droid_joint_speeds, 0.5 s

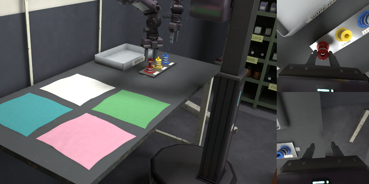R joints 69 73 -97 104 -65 -12 119, 388 -363 96, 0 0 -100, 0 -100 0, 56. L joints 76 21 -110 106 -69 -20 134, 338 46 82, 0 0 -100, -64 -77 0, 39. Torso joints 843. Base. Camera -427 1556 671, 43 -79 -43, -86 -51 8

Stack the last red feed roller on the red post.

[0.00, 0.00, 0.00, 0.00, 0.00, 0.00, 0.00, 0.49, -0.05, -0.02, -0.03, -0.06, 0.05, -0.03, -0.05, 0.72, 0.000, 0.000, 0.000, 0.000]
